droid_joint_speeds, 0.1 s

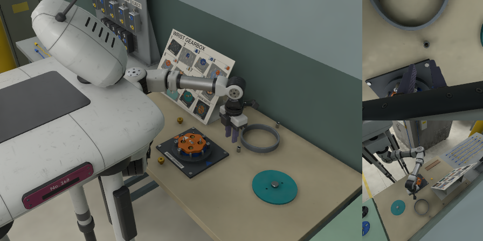R joints -56 95 86 113 84 91 -47, 695 -1 79, 0 0 -100, -17 -99 0, 29. Torso joints 625. Base. Camera -136 -699 998, 50 61 -62, 76 -65 -2

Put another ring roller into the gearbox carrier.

[0.21, -0.08, 0.15, -0.21, 0.13, -0.09, 0.01, 0.74, 0.000, 0.000, 0.000, 0.00]
